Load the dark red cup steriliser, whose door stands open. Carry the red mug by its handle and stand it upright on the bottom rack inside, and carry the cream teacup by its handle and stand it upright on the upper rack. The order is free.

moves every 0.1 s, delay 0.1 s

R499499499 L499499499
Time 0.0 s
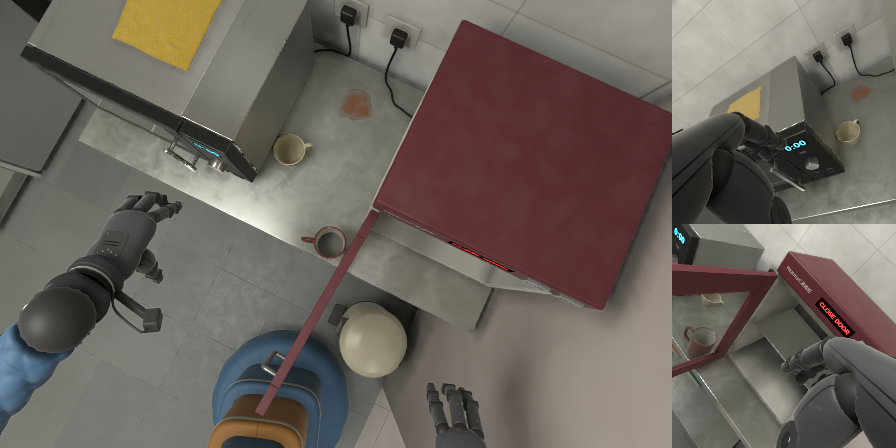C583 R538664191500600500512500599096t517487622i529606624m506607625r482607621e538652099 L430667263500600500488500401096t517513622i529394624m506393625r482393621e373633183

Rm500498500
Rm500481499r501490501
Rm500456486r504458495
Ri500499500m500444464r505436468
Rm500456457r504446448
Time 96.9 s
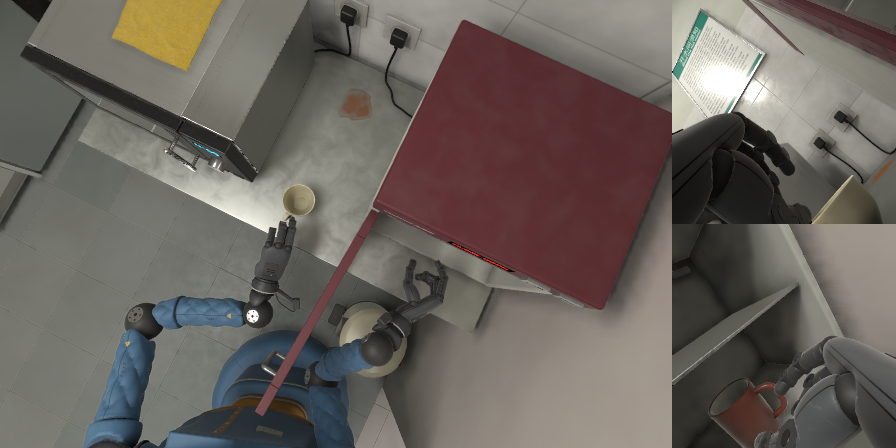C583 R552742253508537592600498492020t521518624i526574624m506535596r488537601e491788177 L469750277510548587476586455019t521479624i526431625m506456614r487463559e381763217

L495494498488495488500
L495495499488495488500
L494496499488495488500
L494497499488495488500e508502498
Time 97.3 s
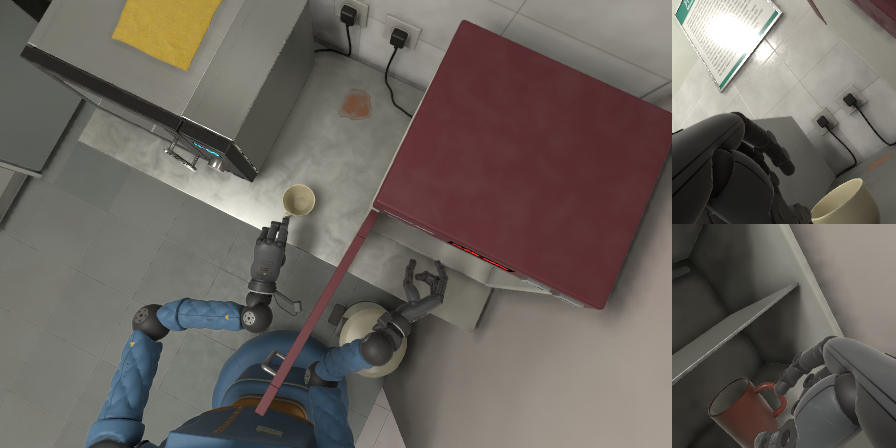C583 R552742253508537592600498492020t521518624i526574624m506535596r488537601e491788177 L467749277515562577496579438019t521479624i526431625m506456614r487463559e385765216

L494498499489495487500e507503498
L494498499490494487500e508505496
L493499499490494486500e507507495
L492499498491494486500e506507495
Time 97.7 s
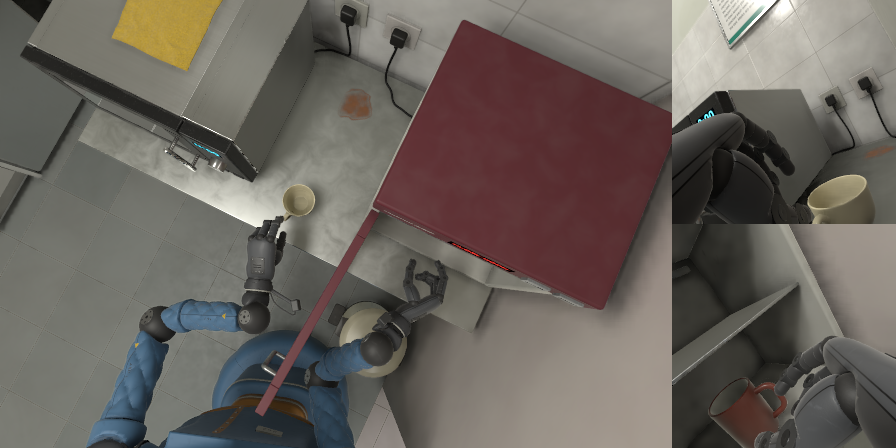C583 R552742253508537592600498492020t521518624i526574624m506535596r488537601e491788177 L465749277521569569515568428019t521479624i526431625m506456614r487463559e387767215

L492501498491495486500
L492500498492494485500
L492501498493494485500
L492502497493494485500
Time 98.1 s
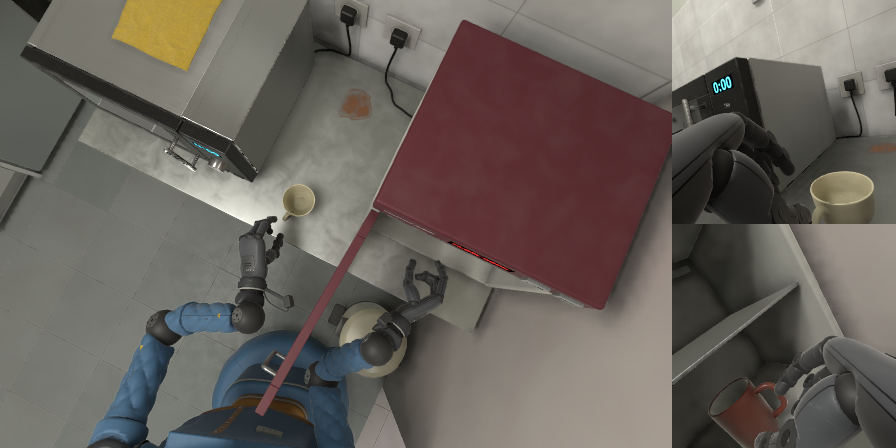C583 R552742253508537592600498492020t521518624i526574624m506535596r488537601e491788177 L462750276532572562535552422019t521479624i526431625m506456614r487463559e390770212

L491502497493494485500
L492503497494494485500e502509492
L492503498494494484500e502509492
L492504498494493484500e503510491
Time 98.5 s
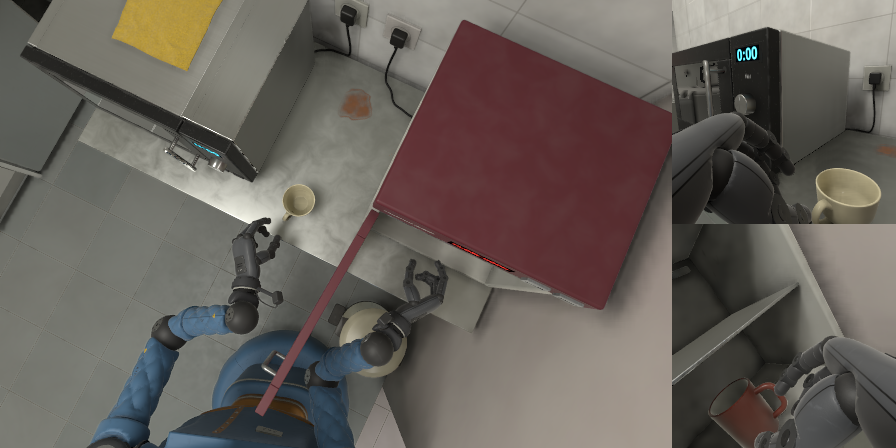C583 R552742253508537592600498492020t521518624i526574624m506535596r488537601e491788177 L458752275545568558554531422019t521479624i526431625m506456614r487463559e392776208

L493506498494493485500
L494507499495494485500
L496511501494494485500
L499514504494494486500e500507493
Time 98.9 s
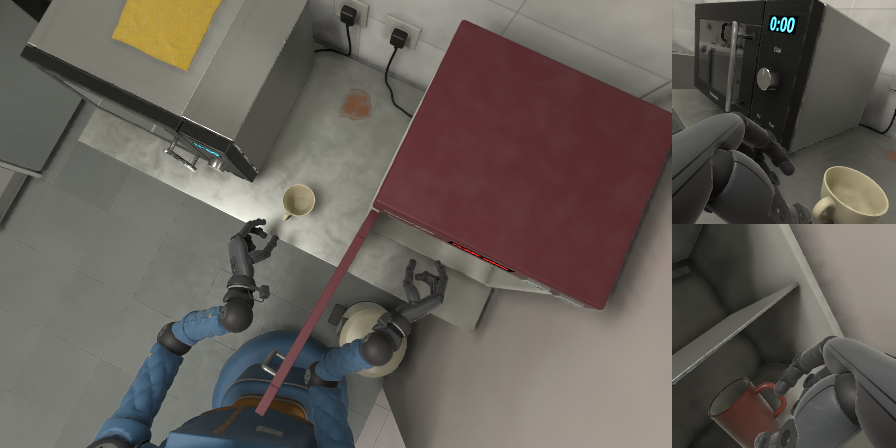C583 R552742253508537592600498492020t521518624i526574624m506535596r488537601e491788177 L456755275554562557566512425019t521479624i526431625m506456614r487463559e393780204

L502514505497496490500e493500501
L504511505499498495500e491496505
L503505502e495496504
hold
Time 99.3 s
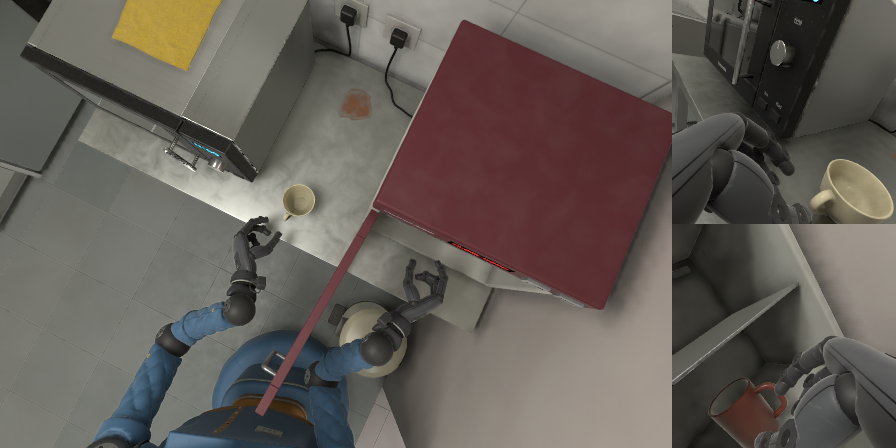C583 R552742253508537592600498492020t521518624i526574624m506535596r488537601e491788177 L457761277558557558570500429019t521479624i526431625m506456614r487463559e391781203

L500499499
hold
L500499500
L504502500500497500500
L510505502500494500500
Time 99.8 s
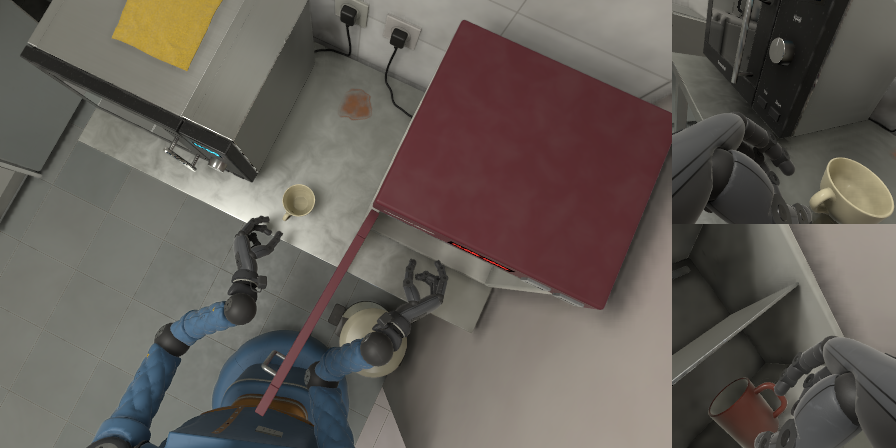C583 R552742253508537592600498492020t521518624i526574624m506535596r488537601e491788177 L458761277558557558571500429019t521479624i526431625m506456614r487463559e391781203

L514508507500493500500
L515510511500494500500e514490507
L514508512500496500500e506486512
L510506511500498500500e502486513
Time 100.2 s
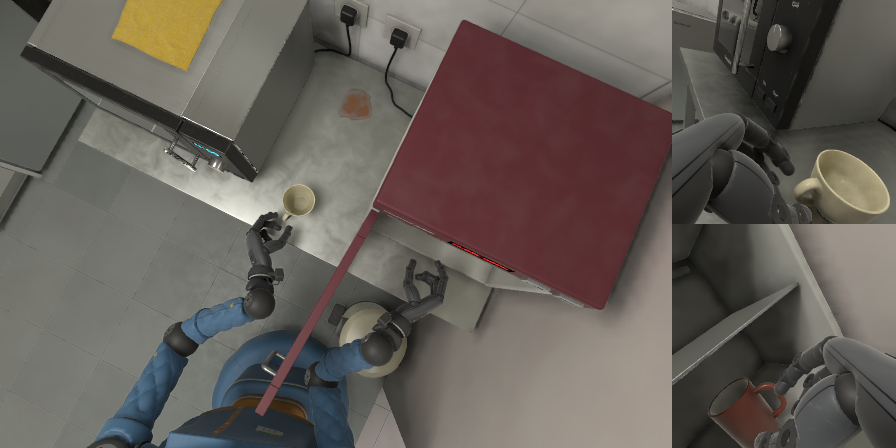C583 R552742253508537592600498492020t521518624i526574624m506535596r488537601e491788177 L464766282552558563577500437019t521479624i526431625m506456614r487463559e398777205

L507504508e500490510
L504502505e499493507
Le500496504
hold
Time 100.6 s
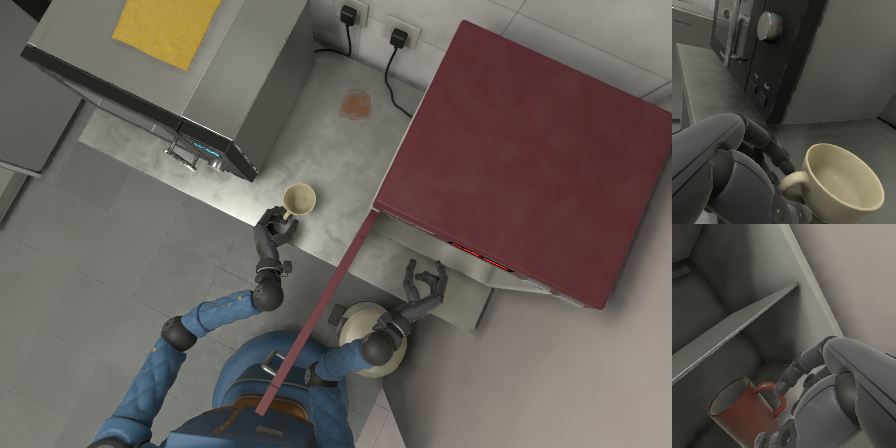C583 R552742253508537592600498492020t521518624i526574624m506535596r488537601e491788177 L467768285551558564578500437019t521479624i526431625m506456614r487463559e398774209

hold
hold
Lt499483500i499508500
Li499516495
Li499516495
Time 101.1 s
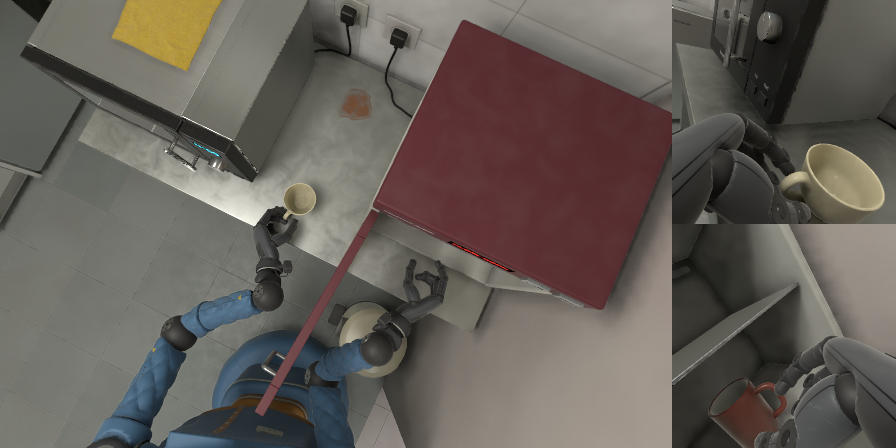C583 R552742253508537592600498492020t521518624i526574624m506535596r488537601e491788177 L467768285552558563578500437005t520468624i525437624m506456614r487463559e398774209

Li499516494
Li499513494
Lt501497500i499514493
Lt501495499i499514491m500498500
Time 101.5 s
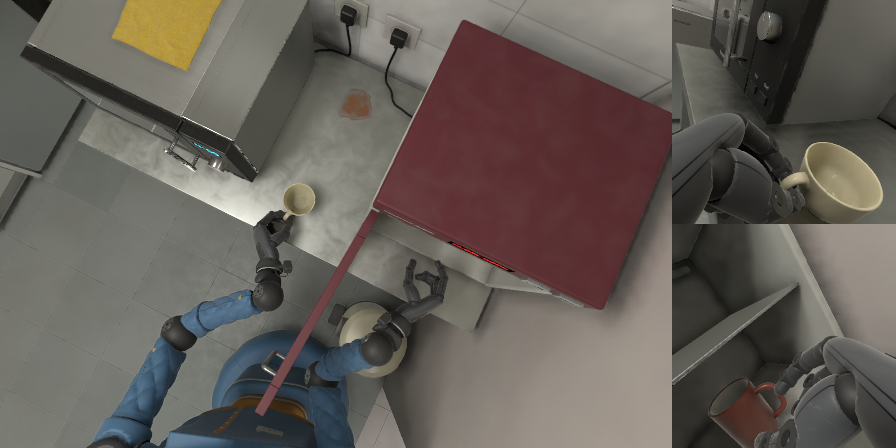C583 R552742253508537592600498492020t521518624i526574624m506535596r488537601e491788177 L467768285552558563578500437000t520465624i524450619m506457613r487463559e398774209

Lt502492498i499514491m500497501
Lt501489497i499514491m500494503
Lt501487496i499513491m500493505
Lt500494498i499513491m500491507
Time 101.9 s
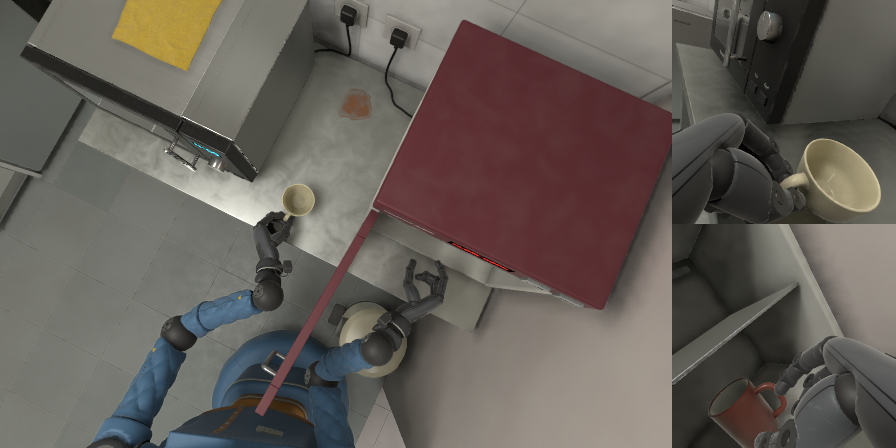C583 R552742253508537592600498492020t521518624i526574624m506535596r488537601e491788177 L467768285552558563578500437000t521464625i524454617m506458611r487463559e398774208

Lt500496499i499513492m500491507
Lt500494499
L499495499t501492498m500492507
L499492499
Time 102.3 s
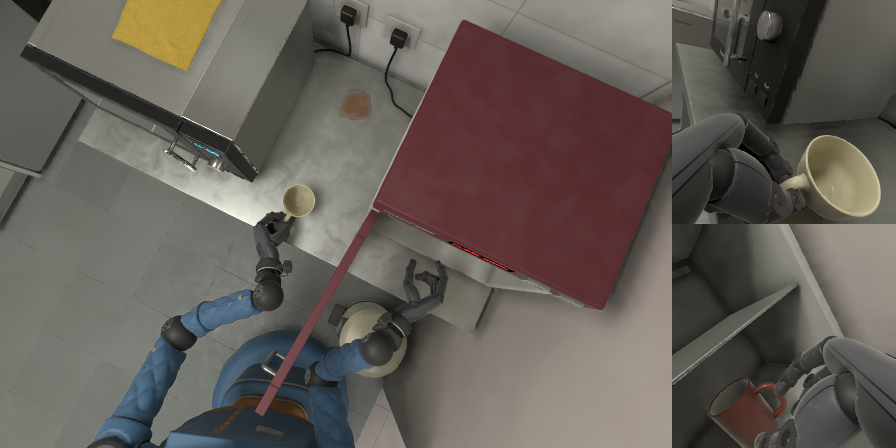C583 R552742253508537592600498492020t521518624i526574624m506535596r488537601e491788177 L467768285551558563578500437000t520465625i524454617m506456613r487463559e398774209

L500488499t501495498i499513491
L500485499t501497499m500493506
L500483499
L499483499t501497499i499513490m500494505e499488509
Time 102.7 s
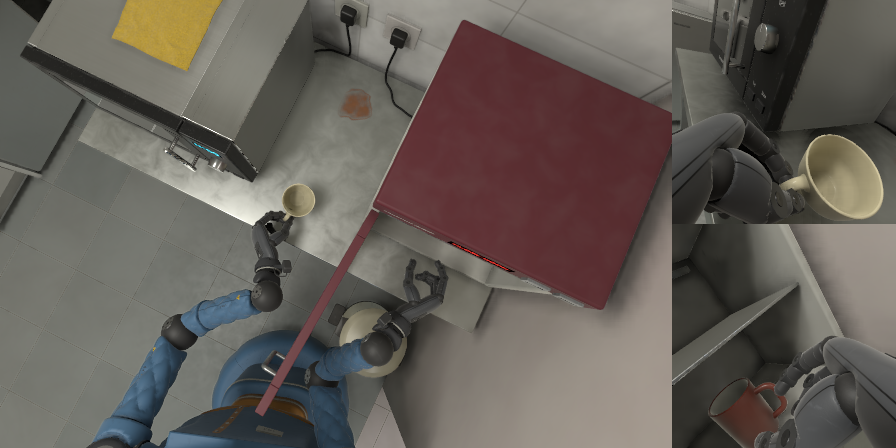C583 R552742253508537592600498492020t521518624i526574624m506535596r488537601e491788177 L467762285551558563578500437000t519466625i523455617m506456614r487463559e399772210

L499484499m500494504e496486511
L499487499t501496499e497488509
L500493499m500494503
Li499512492m500494502
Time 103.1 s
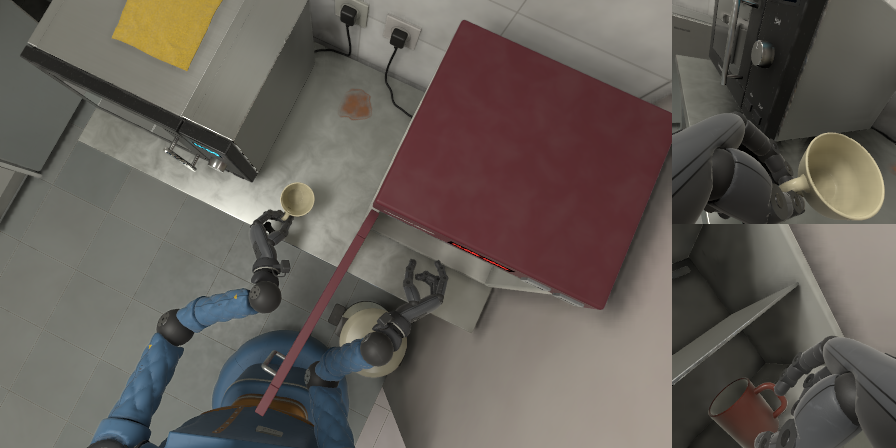C583 R552742253508537592600498492020t521518624i526574624m506535596r488537601e491788177 L467758285551558563578500437000t519467625i523456615m506456614r487463559e398767213

Lt502491498i499511493
L499497499t503486497i499511494
Lt505482496
L499498499t505479495i499511494m500495505
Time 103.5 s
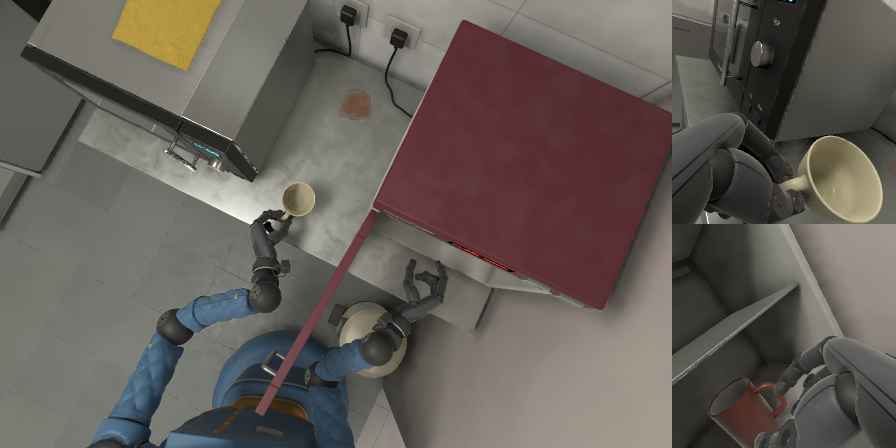C583 R552742253508537592600498492020t521518624i526574624m506535596r488537601e491788177 L467757285551558563578500437000t520465625i523456617m506455613r487463559e398767214

Lt505478493i499512492m500497505
Lt505477492i499513491m500499504
L499498499
Lt499499499i500505497m500502498
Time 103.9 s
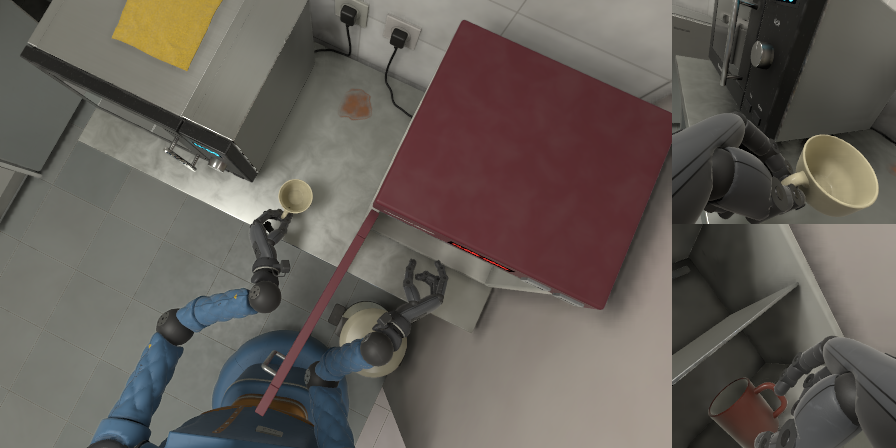C583 R552742253508537592600498492020t521518624i526574624m506535596r488537601e491788177 L467757285551558563578500437000t522463625i524453618m506456615r487463559e398767214

Lm500501497
L499498499m500501496
Li499506496m500499498
Li499510493m500496502
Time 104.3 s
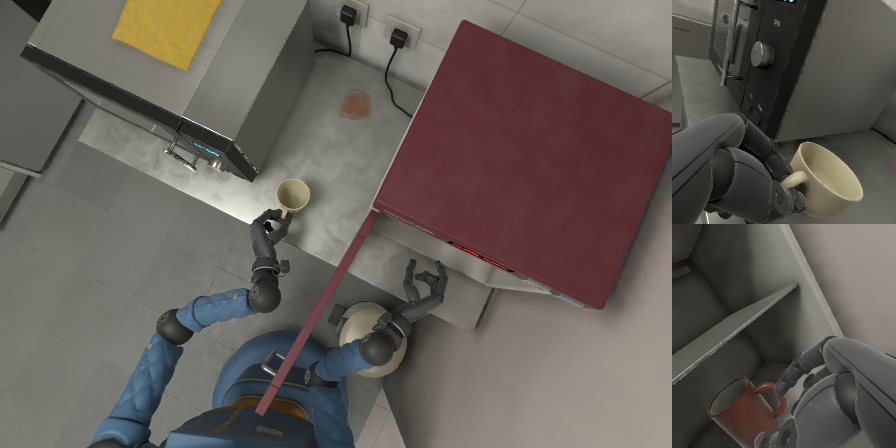C583 R552742253508537592600498492020t521518624i526574624m506535596r488537601e491788177 L466757285551558563578500437000t521465625i524453618m506459609r487463559e398767214

Li499513491m500492507
R501502497502501498500 Lt500494498i499513490m500491508
R505509492504502496500e510515479 Lt500495499i499513491m500491508
R507518486506502494500e519526460 Lt500496499i499513491m500491508
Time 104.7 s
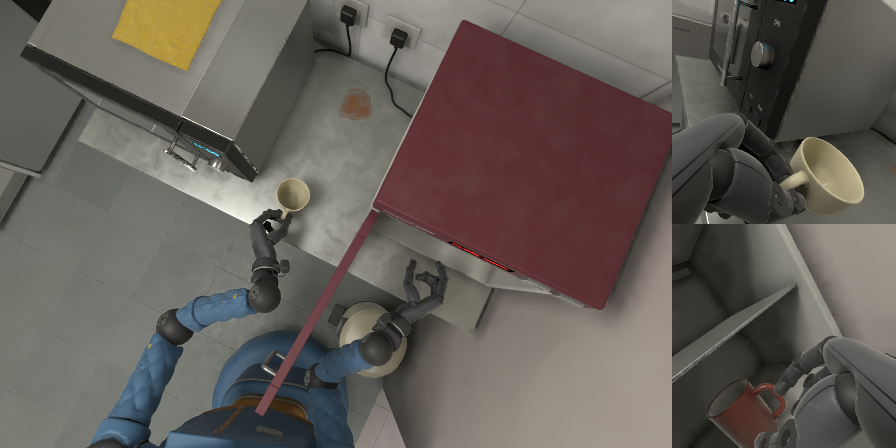C583 R553743253509535593600497491020t521518624i526574624m506535596r488537601e491789176 L466757285552558563578500437000t520466625i523455616m506458611r487463559e398767214

R506527482509501492500e522530441
R499528484511499493500e518525438 Lt501496499i499513491
R488520492509497497500e512514454 Lt502493498
R485511498505497499500e507506476 Lt502489497m500494506
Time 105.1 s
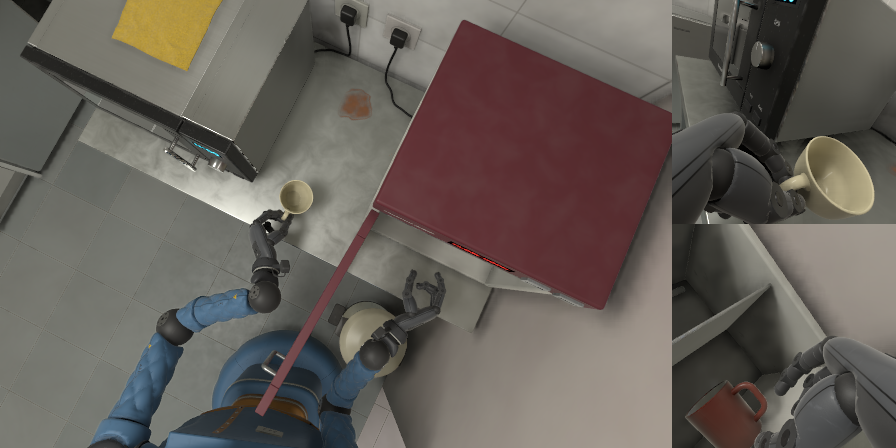C583 R553755247512520597599489490020t521518624i526574624m506535596r488537601e500801149 L466757285551558563578500437000t520467625i523456616m506456613r487463559e398767214

R492504500502498500500 Lt503485495i499513490
Lt503483495m500495506
Lt501492498
Lt501493499i499507496
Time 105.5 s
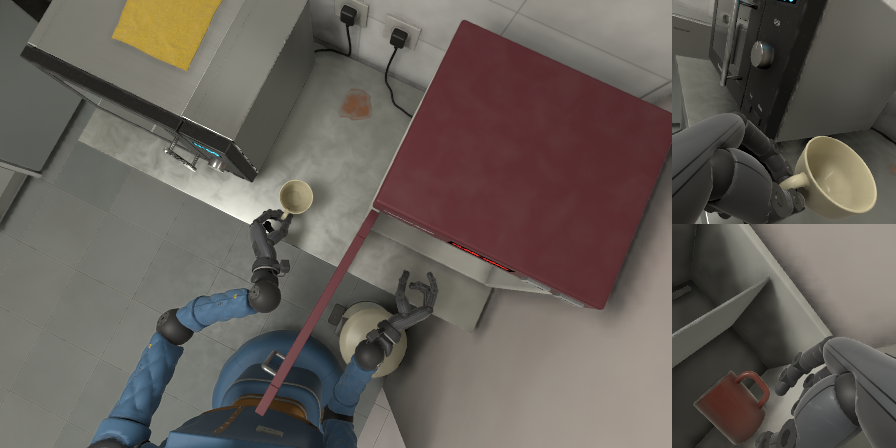C583 R551756247510519598599489492020t521518624i526574624m506535596r488537601e501802146 L467757285551558563578500437000t520465625i523456616m506456614r487463559e398767214

R500497499 L499497499t501494499i500505497
R500494499e507497500 L499494499t501492498i499506496m500494503e504500495
R499490498e513493497 L499490498t501495499i499509494m500494502e508499490
R499487498e514489496 L500487497t500496499i499512492m500495501e509496488
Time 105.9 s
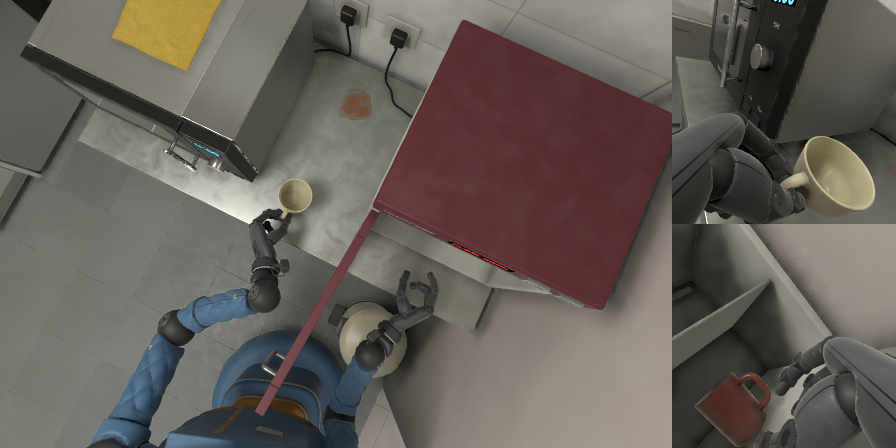C583 R551754247510519598599489492020t521518624i526574624m506535596r488537601e504801146 L466755285552558563578500437000t520465625i524454617m506455614r487463559e400767212

R499484498e513485497 L500484498501500500500t500497499i499513491m500496500e508491488
R499481499e512481497 L499481499i499513490m500497501e508486487
R499478499e512478497 L499477499t501494498i499513490m500498502e508482487
R500475499501500500500e513477499 L499474498t502490497m500499504e509480488
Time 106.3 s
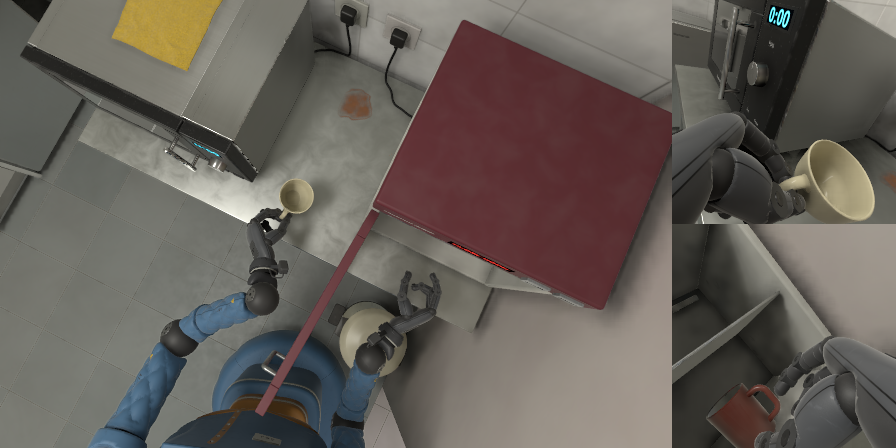C583 R551747246510519598599489492020t521518624i526574624m506535596r488537601e508795144 L467748285552557564578500437000t520467625i523456616m506456612r487463559e402763207

R500472499e514477501 L499471499t503486496m500500504e510479489
R499475499e511477501 L499475499t504482495e507479490
R499477499e508477499 L499478499501499499500t504479494i499512492m500498505e505479491
R499479499e508477498 L499479499t504476492m500495505e504479491
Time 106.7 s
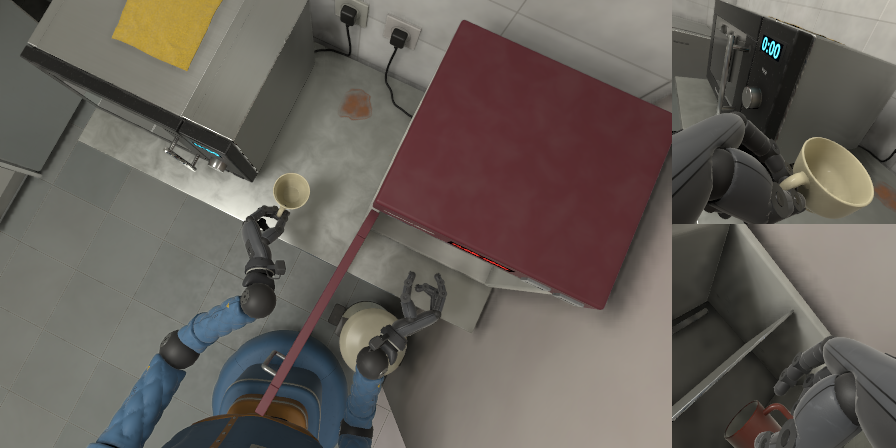C583 R551737246510518598599489492020t521518624i526574624m506535596r488537601e514785144 L467737285551557564578500437000t521466625i523456616m506458613r487463559e406754202

R499479499e507477498 L499478499e505478492
R499478499e507477499 L499478499t500498499i500502499m500496499e505478492
R499479499e507477499 L499480499500500500500m500496499e504478492
R499479499e507477499 L498479499i500503498m500495499e504478493
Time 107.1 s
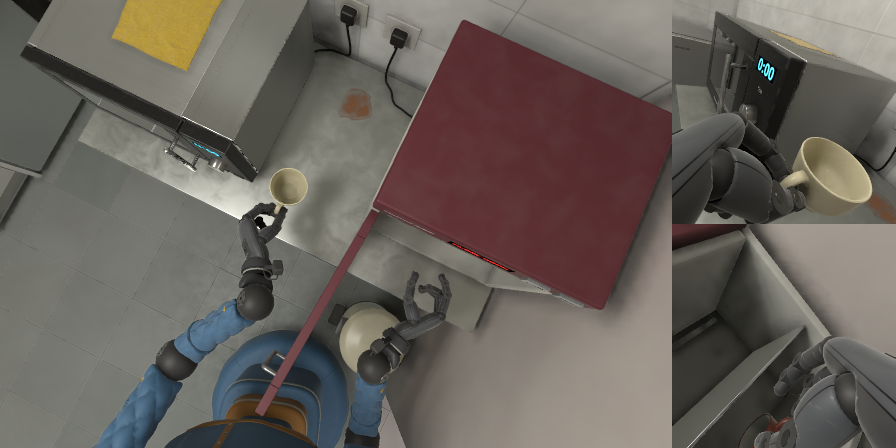C583 R551726246510518598599489492020t521518624i526574624m506535596r488537601e518772142 L467727285551557564578500438000t521465625i524454617m506456612r487463559e409742198

R499479499e506477499 L499478499t500497499i500506496e504478494
R499477499e507477500 L499477499i499509494m500496503e504477494
R499478499e507477500 L499478499i499512493m500498505e504478494
R499479499e506478499 L499480498i499512493m500501503e503478494
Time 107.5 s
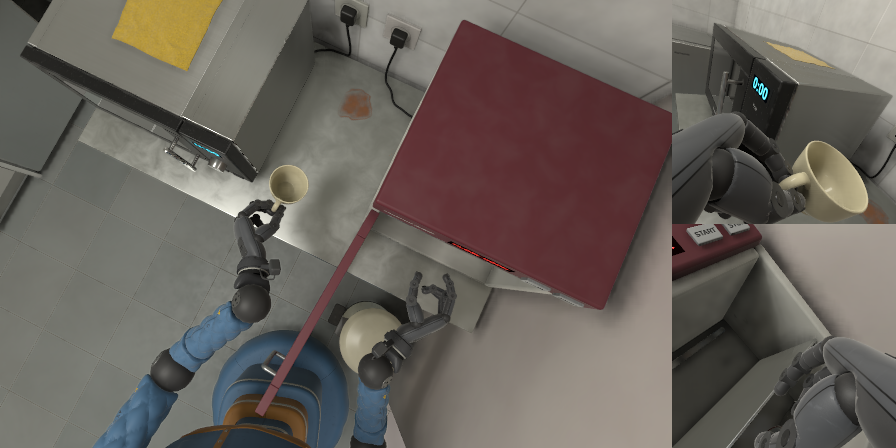C583 R551718246510518598599489492020t521518624i526574624m506535596r488537601e520765142 L467719285551557564578500437000t520466625i524455616m506455611r487463559e410734195

R499480499e506478499 L499480498i499512493m500502502e503478494
R499480499e506477499 L499479499i499512491m500501503e503478495
R499479499e506477500 L499478499t501493499i499512491m500499504e504477495
R499478499e506477500 L498478499t501487497m500495506e504477495
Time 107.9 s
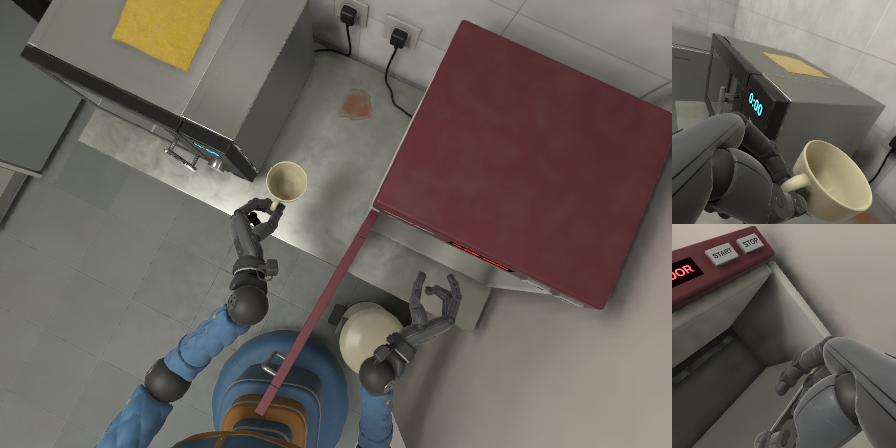C583 R551710246510518598599489492020t521518624i526574624m506535596r488537601e523755141 L467711285551557564578500438000t520468625i523458616m506460612r487463559e412725193

R499479499e506477500 L498479499t501481496i499510492m500490507e503478495
R499480500e506477499 L499480499t502477493m500488508e503478495
R499479500e506476500 L499479499t503473491i499510492m500488506e503477495
R499477499e505476500 L499478499t503472489m500488505e504476496
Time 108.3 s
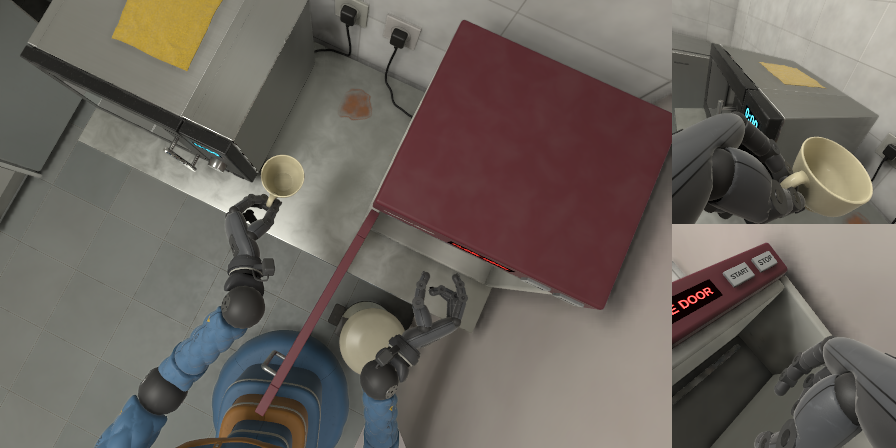C583 R551701247510518598599489492020t521518624i526574624m506535596r488537601e525745140 L467702285551557564578500438000t520464625i523455617m506456614r487463559e413715190

R499478498e503477500 L499478499500500500500t501489496i499509494m500490504e504476496
R499478499e501478501 L498478499t501497499i500507497m500494503e504477496
R498479499e499479501 L498479499t501499499i500506497m500499502e503478496
R498479499e499479501 L499479499t501499500i499509496m500504501e503478496
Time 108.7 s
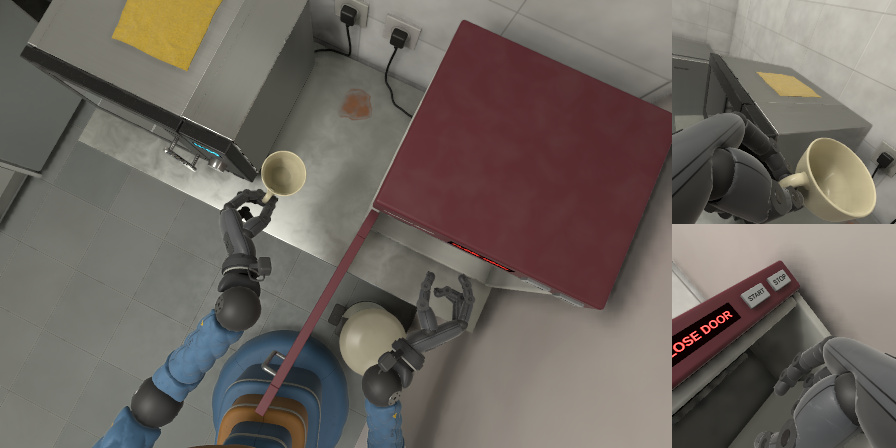C583 R551692246510518598599489492020t521518624i526574624m506535596r488537601e527735139 L467693285551557564578500437000t520463625i524453618m506452614r487463559e415705188

R499480499499500500500e499479500 L499480499t501498499i499512493m500508500e503478496
R499479499e500478501 L499479498i499513491m500508499e503477496
R499479499e500478500 L499479498i499513490m500506499e504477496
R499478499e499478500 L498478499i499512491m500501500e504477496
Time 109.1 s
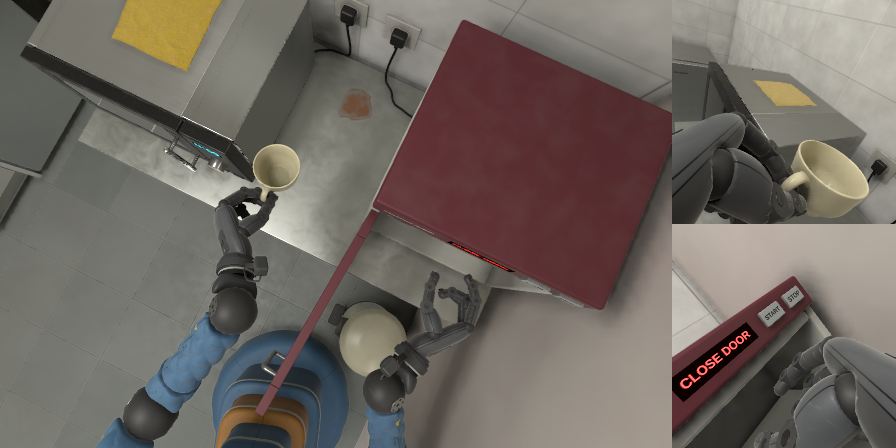C583 R551683246510519598599489492020t521518624i526574624m506535596r488537601e527725139 L467684285551557564578500437000t520468625i523457616m506461613r487463559e416695186

R498478499e499478501 L498477499500500500500t500490498i499511491m500495502e505476496
R498479499e500479500 L499478499t500483496m500491502e505477496
R499482499e500480499 L499482499t500478494i499510492m500492501e504479496
R499486499e499481498 L498486499t501474491i499509492m500491501e503482495
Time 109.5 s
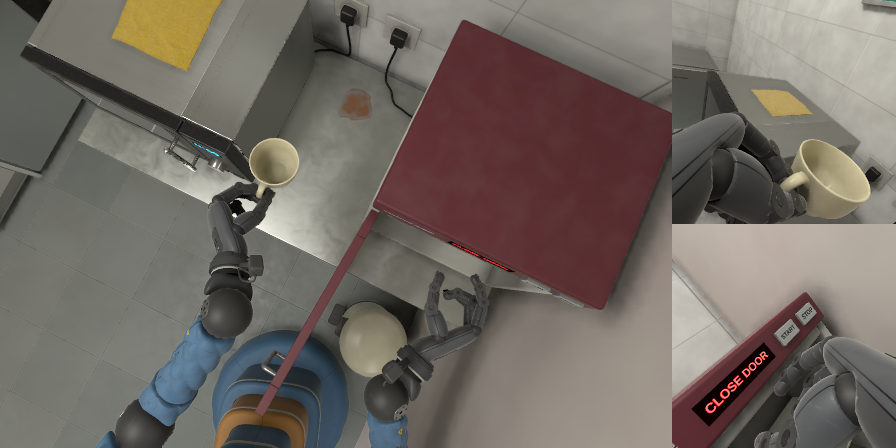C583 R551674247510519598599489492020t521518624i526574624m506535596r488537601e526713138 L467675285551558564578500437000t520466625i523457616m506458611r487463559e419683183

R499489499e499486499 L498489499t502472490i499511492m500490504e504487495
R498492499e500493501 L498493499t504470488i499513491m500491506e505493497
Re500498502 Lt505470487i499508496m500496505e504497498
Lt506471486i500506497m500502503
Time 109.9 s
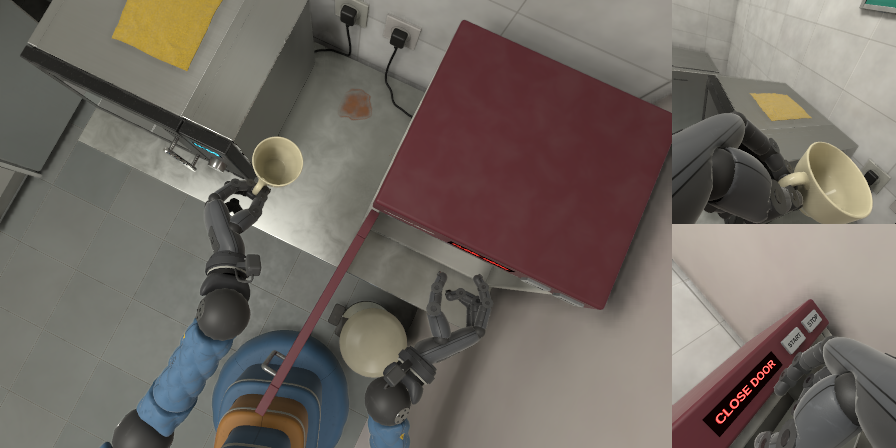C583 R551672247510519598599489492020t521518624i526574624m506535596r488537601e526710138 L467673285551558564578500437000t520462624i524453617m506453612r487463559e420680181

R499497499 Lt503489496i500505498m500507500
Lt501497499m500508499
Lt500500499m500508499
Lt499499499i499508496m500506500
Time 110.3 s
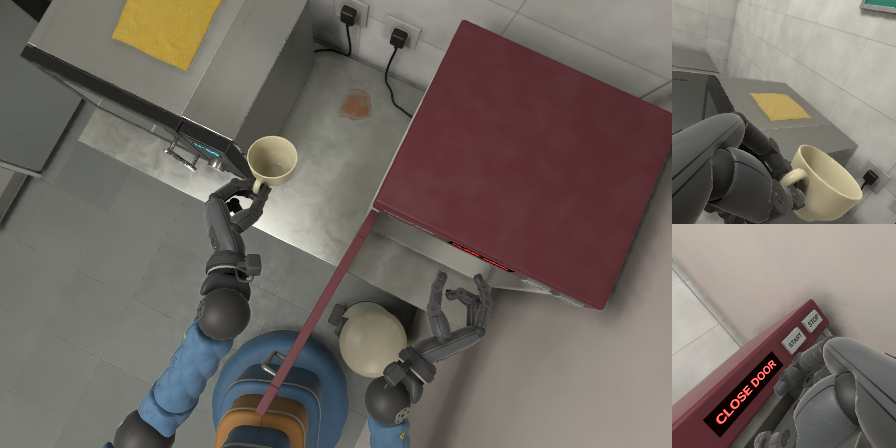C583 R551671247510519598599489492020t521518624i526574624m506535596r488537601e526710138 L467672285551558564578500437000t521464625i524453618m506461611r487463559e421680181

L500497498t499496499i499511494m500500503
L503493496t498493498i499513492m500493506e498496505
L507487493501499499500t497488497i499513490m500489506e497493508
L513480489501498499500t498485496i499513491m500490505e499487510
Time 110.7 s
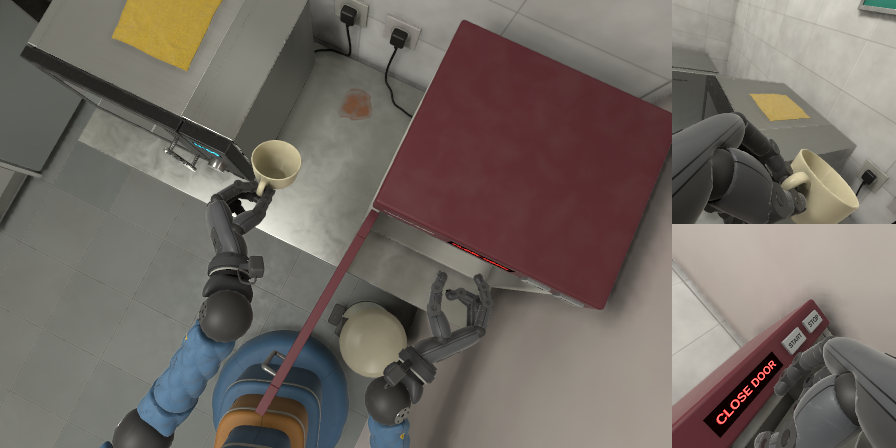C583 R551671247510519598599489492020t521518624i526574624m506535596r488537601e526710138 L468671285551557564578500438000t520466625i523455617m506463611r487463559e420680182

L521473485502498499500t499488497m500490504e502481511
L526468483503499499500t501494499i499513491m500490504e504476513
L528465482502501499500t501497499m500489506e504472514
L530465482502503499500t501497499m500487508e504469514
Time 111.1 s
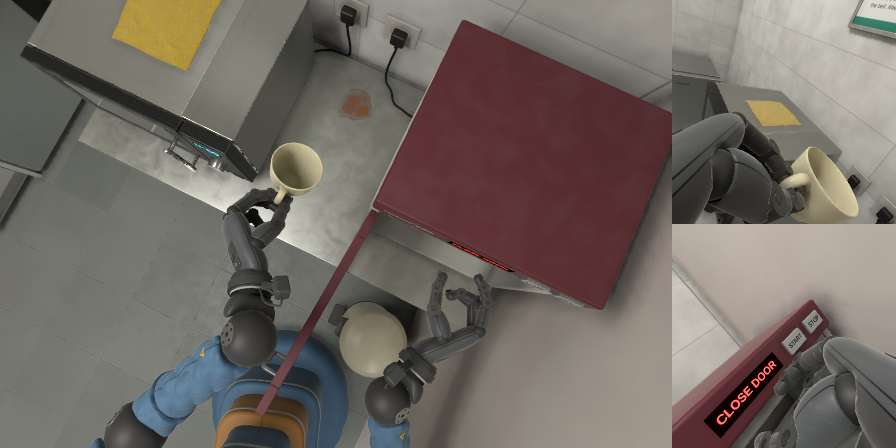C583 R551671247510519598599489492020t521518624i526574624m506535596r488537601e526710138 L479659279550555567580501439000t519465625i524454617m506459610r487463559e421672186

L531465482502505498500t501497499m500487509e504467512
L532466482502509498500m500487509e503467511
L533466483503512498500i499513490e500467511
L531469486502515498500m500490508e497469511
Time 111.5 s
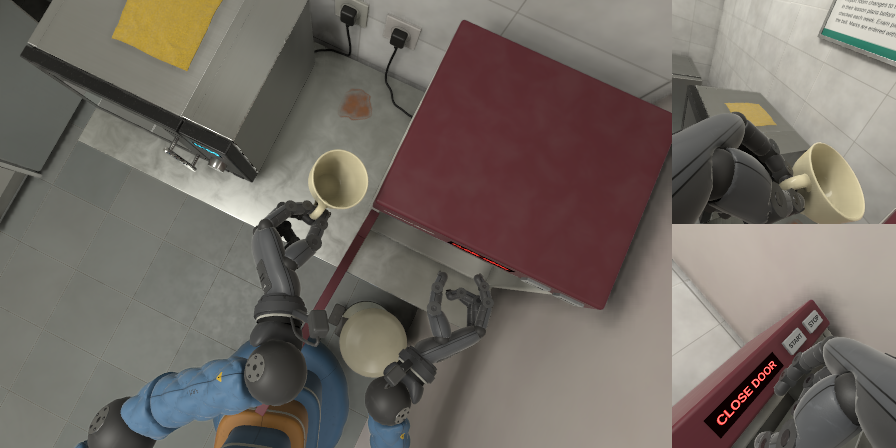C583 R551671247510519598599489492020t521518624i526574624m506535596r488537601e526710138 L494645271558551563573502432000t519465625i524454617m506456612r487463559e422658192

L528473489502517499500m500492507e494471510
L524478491502517499500t502494498i499513490m500494506e492475509
L521481492501517498500t503491498m500496505e491480507
L519485494501518499500t504487497m500497505e492483506
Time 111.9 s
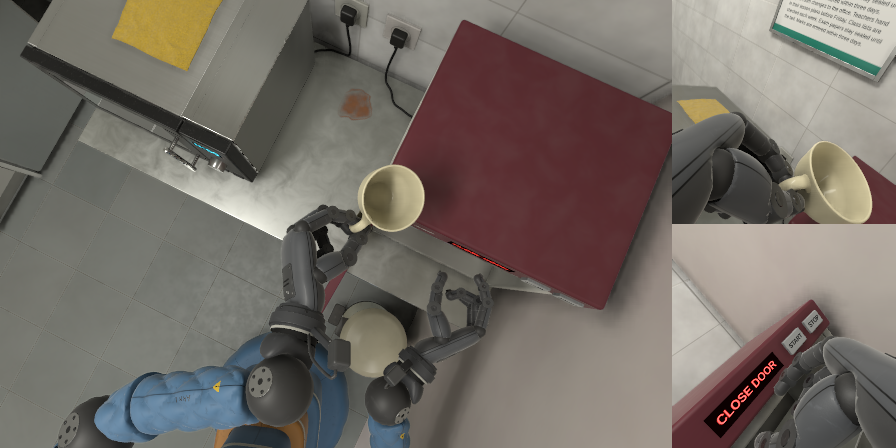C583 R551671247510519598599489492020t521518624i526574624m506535596r488537601e526710138 L509634267574549547552502415000t520466624i523455616m506457612r487463559e420644197

L518486495501519499500t504485496e493484505
L516487497501518499500t504482495i499513491m500495506e494485503
L515487497501518499500t504480493i499513491m500493506e497484502
L515488497501518499500e500484500
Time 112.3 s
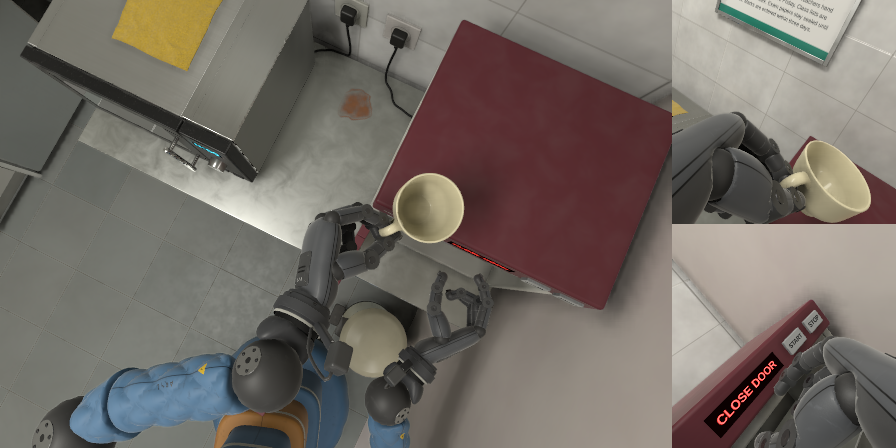C583 R551671247510519598599489492020t521518624i526574624m506535596r488537601e526710138 L517629265584548525527503404000t521464625i524454617m506457613r487463559e417636198

L514488498501518499500e504483498
L512489500501517498500t499498499i499505498m500499500e505483496
L505493503500514498500i499508496m500498500e504486497
Re500499501 L487500509500504499500i499511494e490493505
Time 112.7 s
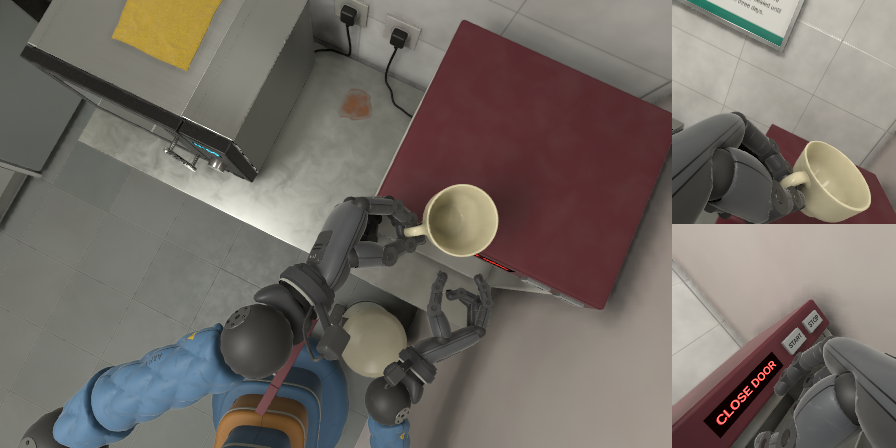C583 R551671247510519598599489492020t521518624i526574624m506535596r488537601e526709138 L523625265588547506505503400000t521465625i524454617m506458613r487463559e418630197

L472508514499493499500t500497499i499513491m500495502e475499512
L468514517498487499500i499513490m500493505e475498510
L475517517498485500500i499513490m500490508e489495505
L493520519499486501500i499513490e512494493
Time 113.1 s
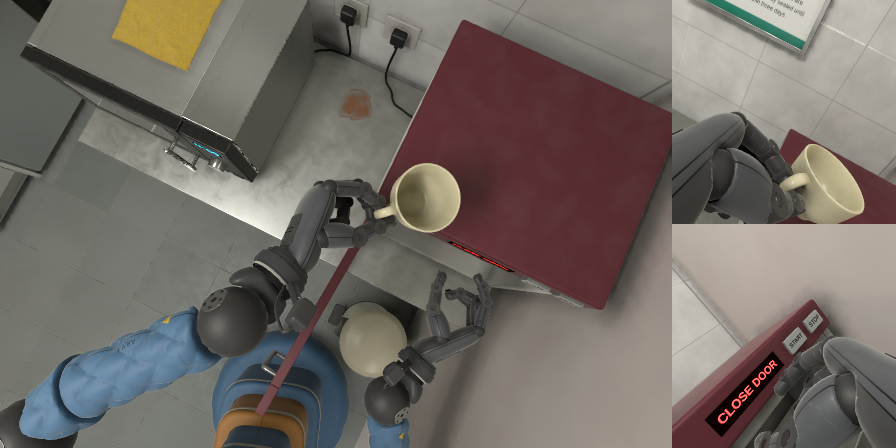C583 R551671247510519598599489492020t521518624i526574624m506535596r488537601e526710138 L512632273587547518519501402000t520467625i523456616m506458611r487463559e409627201

L508517520499490500500t501495499m500488509e536498484
L515512514499494500500t501492498m500487509e546501476
L513510507t502490498m500487509e545502473
L505501502501499499500t503486497m500487508e527499483
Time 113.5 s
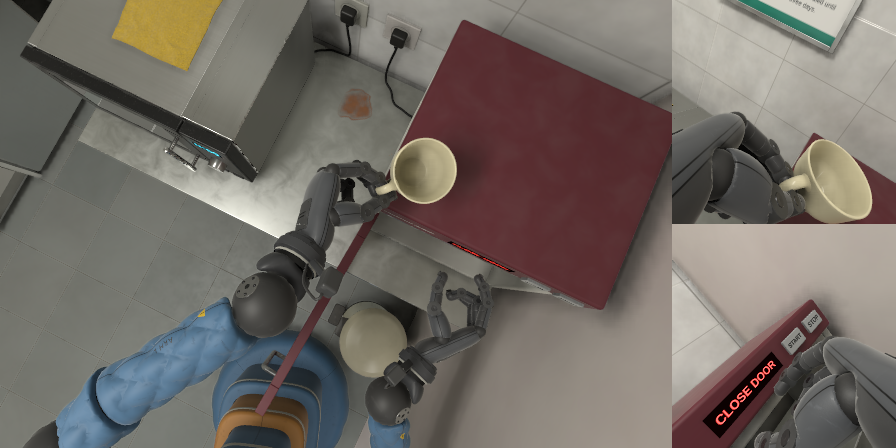C583 R551671247510519598599489492020t521518624i526574624m506535596r488537601e526710138 L517639281584548525529499404000t520466625i523456616m506455614r487463559e426627193

Lt504482495m500489508e509499495
Lt504480494m500492506
Lt505479492i499513490m500496504
hold
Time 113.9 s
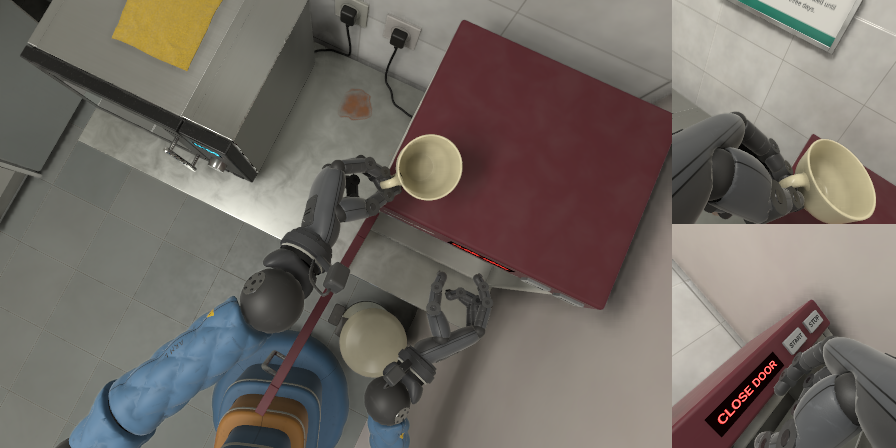C583 R551671247510519598599489492020t521518624i526574624m506535596r488537601e526710138 L517638282584547526530500404000t520463625i524454617m506453616r487463559e427626191

Lt501498499i500504499m500506495
Lt501498498i500504498m500508493
Lm500509492
L498501495t500496499i499506497m500507494
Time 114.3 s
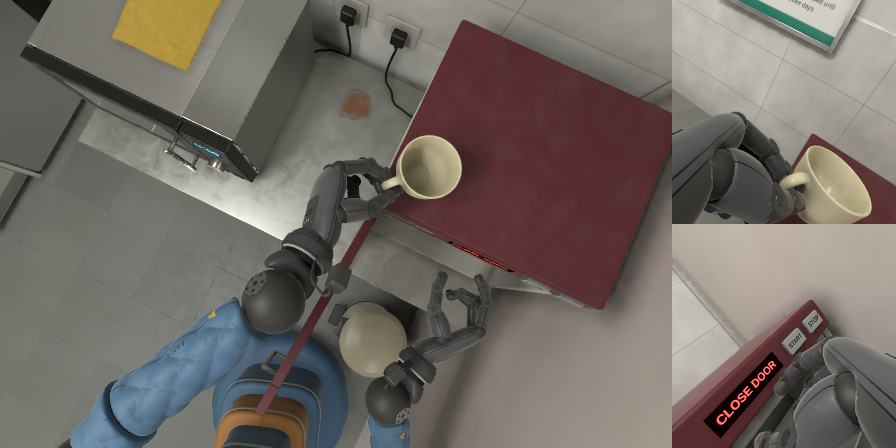C583 R551671247510519598599489492020t521518624i526574624m506535596r488537601e526710138 L517638281584547526530500404000t521466624i524454617m506459611r487463559e427626191

L500505492i500508495m500501500
L500511491t499494500i499511494m500493508
L499518492t499489498i499512492m500488510
L498519495t500484496i499513491m500487510
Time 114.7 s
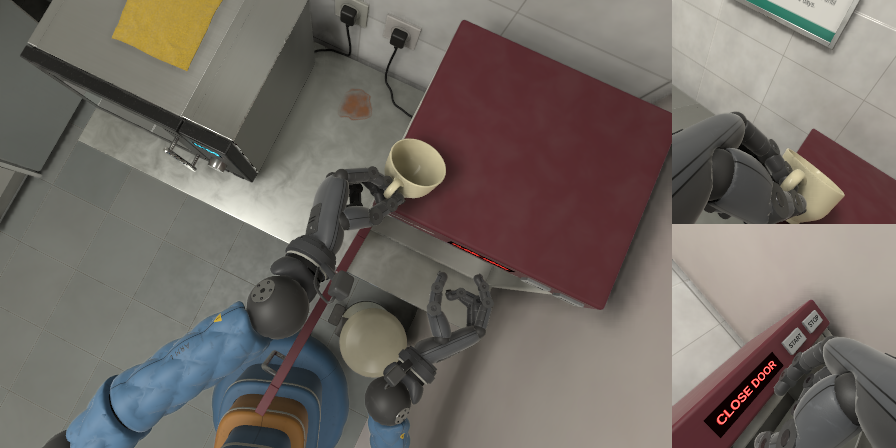C583 R551671247510519598599489492020t521518624i526574624m506535596r488537601e526710138 L518642279585547526530500404000t520467625i523456617m506462609r487463559e425626193

L497516499500500500500t501488497i499513490m500487510
L497511501t502487496m500486509
L497507500t503485495m500486509
L497503499t504483493i499511491m500488507
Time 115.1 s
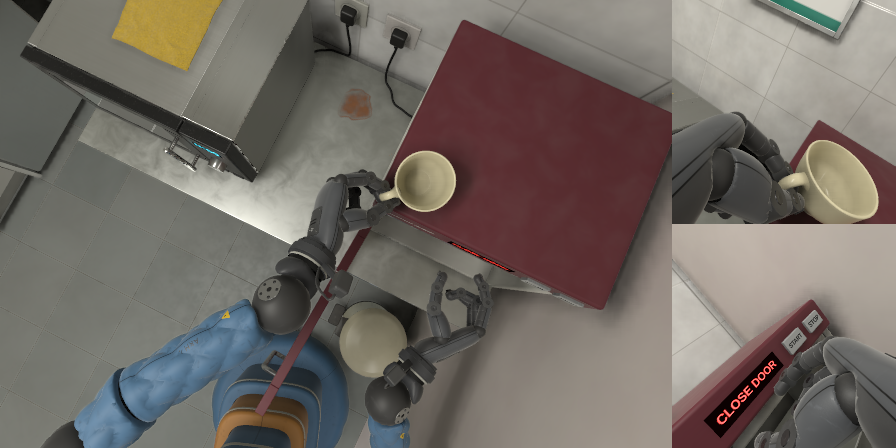C583 R551671247510519598599489492020t521518624i526574624m506535596r488537601e526710138 L518649280584547526530500405000t519465625i523456616m506454615r487463559e424630194

Lt505480492i499505497m500495504
Lt506478491i500503499m500507497
Lt503489497i500503499m500512494
Lt501495499i500503498
